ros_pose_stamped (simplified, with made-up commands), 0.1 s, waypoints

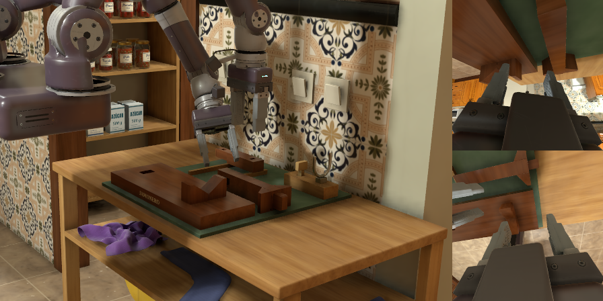R 410 -281 1100, 0 0 -100, -3 -100 0, 61. L 440 -156 986, -18 -56 -81, 86 -49 16, 60. Base. Camera -572 -1383 1445, 62 74 -27, 77 -64 3
right_pose: {position: {x: 0.4096, y: -0.2806, z: 1.1003}, orientation: {x: -1.000, y: 0.013, z: 0.000, w: 0.000}}
right_gripper: {position: 0.0612}
left_pose: {position: {x: 0.4399, y: -0.1557, z: 0.9858}, orientation: {x: 0.833, y: 0.457, z: -0.224, w: 0.216}}
left_gripper: {position: 0.0596}
base: {forward: 0.0000, left: 0.0000, turn_left: 0.000}

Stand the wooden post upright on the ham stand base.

right_pose: {position: {x: 0.4088, y: -0.2807, z: 1.1003}, orientation: {x: -1.000, y: 0.013, z: 0.000, w: 0.000}}
left_pose: {position: {x: 0.4544, y: -0.1484, z: 0.9812}, orientation: {x: 0.786, y: 0.510, z: -0.252, w: 0.242}}
base: {forward: 0.0001, left: 0.0000, turn_left: 0.000}
